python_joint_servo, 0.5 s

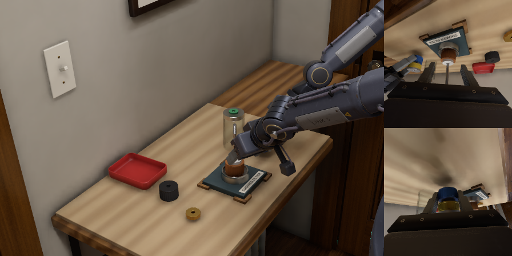R joints -6 24 11 116 -9 12 -27, 489 -37 915, 45 46 -76, -72 70 0, 45. L joints -14 9 -7 118 5 21 -37, 481 129 972, 54 -37 -76, 57 82 0, 61. Torso joints 436. Camera 92 1058 1627, 43 -76 -50, -88 -47 -5
right.servo_j([-0.110, 0.423, 0.196, 2.016, -0.148, 0.209, -0.480])
right.gripper.move(0.045)
left.servo_j([-0.246, 0.152, -0.114, 2.053, 0.096, 0.363, -0.654])
left.gripper.move(0.061)
torso.move(0.436)

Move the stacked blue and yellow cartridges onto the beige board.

right.servo_j([-0.079, 0.478, 0.203, 2.034, -0.161, 0.143, -0.504])
right.gripper.move(0.061)
left.servo_j([-0.209, 0.314, -0.072, 2.018, 0.148, 0.234, -0.697])
